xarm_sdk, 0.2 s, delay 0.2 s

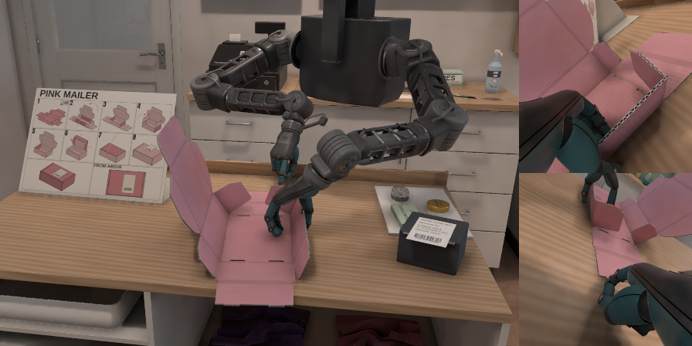R 390 50 11, -5 -1 -100, 98 19 -5, 0, tips 32 78 94, 28 110 121, 5 41 64, -10 38 59. L 652 263 18, -1 2 -100, -44 90 3, 40, tips 15 -19 125, 21 -74 125, 4 -74 125, -12 -75 122. Base. Camera 1523 909 547, -72 -61 -34, -65 76 0
right.set_servo_cartesian([389.9, 49.7, 11.2, -177.1, 0.1, 100.7])
right.set_gripper_position(0)
right.move_thumb(32.4, 77.7, 94.4)
right.move_index(27.9, 109.9, 121.1)
right.move_middle(5.0, 40.6, 64.4)
right.move_ring(-9.9, 37.6, 58.8)
left.set_servo_cartesian([651.6, 263.3, 18.3, 178.4, 0.0, -153.8])
left.set_gripper_position(352)
left.move_thumb(15.0, -19.2, 124.6)
left.move_index(21.3, -73.9, 125.3)
left.move_middle(4.2, -74.1, 125.1)
left.move_ring(-12.2, -75.3, 121.5)
base.move(0.0, 0.0, 0.0)

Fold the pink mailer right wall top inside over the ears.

right.set_servo_cartesian([394.2, 53.6, 9.5, -176.8, 0.2, 100.7])
right.move_thumb(32.3, 77.6, 94.4)
right.move_index(29.4, 108.3, 121.8)
right.move_middle(5.1, 40.0, 65.2)
left.set_servo_cartesian([650.8, 264.2, 17.1, 178.2, 0.0, -153.8])
left.set_gripper_position(348)
left.move_thumb(14.8, -19.2, 124.8)
left.move_index(21.4, -72.7, 125.2)
left.move_middle(4.5, -74.5, 125.0)
left.move_ring(-12.3, -75.3, 121.5)
base.move(-0.1, 0.1, 0.0)
